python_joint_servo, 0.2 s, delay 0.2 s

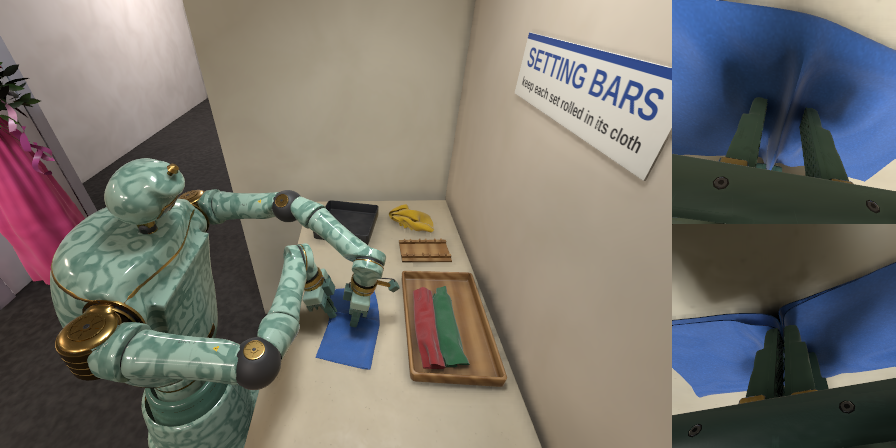R joints 96 7 -87 96 100 -115 130, 528 26 34, 36 -4 -93, 9 100 0, 4. L joints 114 -5 -126 45 -76 97 6, 592 19 20, -20 -1 -98, -8 -100 2, 30. Torso joints 227. Base. Camera 614 -609 786, -7 82 -57, 100 5 -5
right.servo_j([1.682, 0.129, -1.526, 1.668, 1.744, -1.998, 2.270])
right.gripper.move(0.004)
left.servo_j([1.982, -0.094, -2.207, 0.789, -1.334, 1.699, 0.098])
left.gripper.move(0.030)
torso.move(0.227)
base.move(0.000, 0.000, 0.000)

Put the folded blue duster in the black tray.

right.gripper.move(0.003)
left.servo_j([1.982, -0.094, -2.206, 0.788, -1.334, 1.700, 0.097])
left.gripper.move(0.019)
